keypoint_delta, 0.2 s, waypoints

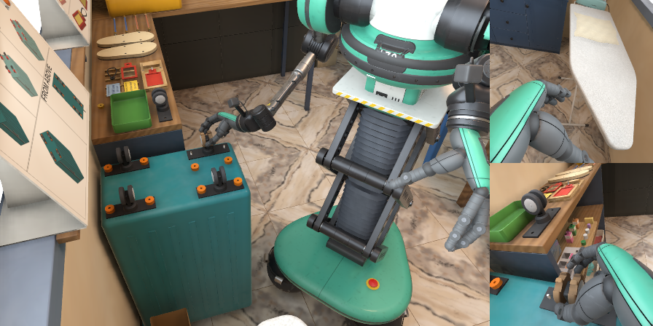R -138 798 987, -74 64 -21, -28 0 96, 56, tips 15 13 125, 23 84 126, 6 84 125, -10 40 65, -21 39 59. L 261 458 381, -67 70 -23, -51 -21 84, 96, tips 15 12 123, 21 -106 124, 4 -106 125, -13 -107 122, -28 -104 102. Base. Camera 1568, -1 68 73, 100 2 0

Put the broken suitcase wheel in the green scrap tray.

R500500500501501495498501505t500496500i501502500m500501500r500500501l500500501 L500500500 B500500500
